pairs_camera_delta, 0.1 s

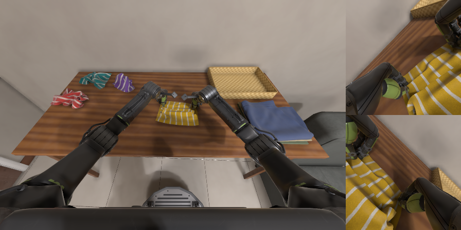R 132 -55 775, 0 61 79, -9 -79 61, 0, tips 14 42 124, 21 48 125, 3 50 126, -13 46 122, -28 49 109. L -56 -74 789, 1 61 79, -23 77 -59, 0, tips 15 -37 125, 20 -52 126, 4 -49 126, -13 -47 122, -28 -49 109. Base. Head 0 52. Camera 1352, 0 -62 -79

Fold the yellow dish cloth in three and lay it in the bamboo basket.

R: position x=+1 y=+2 z=-4 rotation rx=+1.4 ry=+0.1 rz=+0.2 thumb thumb_x=+3 thumb_y=+18 thumb_z=-7 index index_x=-1 index_y=-9 index_z=-3 middle middle_x=+1 middle_y=-6 middle_z=-3 ring ring_x=+0 ring_y=+0 ring_z=+0 little little_x=+0 little_y=+1 little_z=+0 | L: position x=-1 y=+1 z=-4 rotation rx=+1.5 ry=+0.2 rz=-0.1 thumb thumb_x=+2 thumb_y=-22 thumb_z=-8 index index_x=+0 index_y=+12 index_z=-5 middle middle_x=+1 middle_y=+5 middle_z=-2 ring ring_x=+0 ring_y=+0 ring_z=+0 little little_x=+0 little_y=+0 little_z=+0 | base forward=+0 left=+0 turn_left=+0.0 | head pan=+0.1 tilt=-0.1
